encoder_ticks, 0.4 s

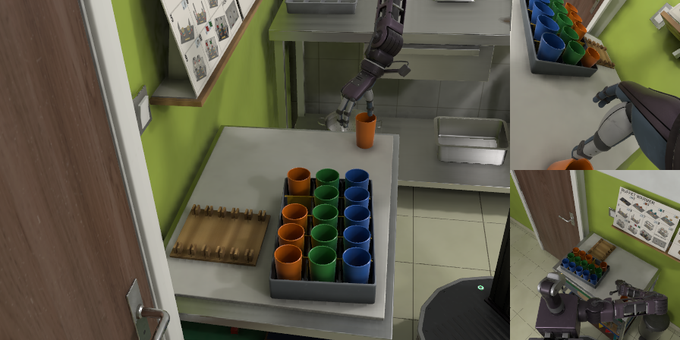R joints 73 85 -117 125 15 -36 76, 368 -303 138, 1 0 -100, 99 11 1, 73, tips 13 -4 105, 20 82 105, 5 82 105, -8 34 56, -18 33 50. Torso joints 850. Base. Camera 1116 811 934, -31 -76 -58, -90 42 -7
2882,3012,712,3466,2216,1641,2910,73,13,-4,105,20,82,105,5,82,105,-8,34,56,-18,33,50,850,0,0,2048

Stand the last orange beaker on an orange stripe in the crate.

2840,3127,669,3463,2097,1748,2934,74,12,-3,105,20,82,105,5,82,105,-8,34,56,-18,33,50,850,0,0,2048
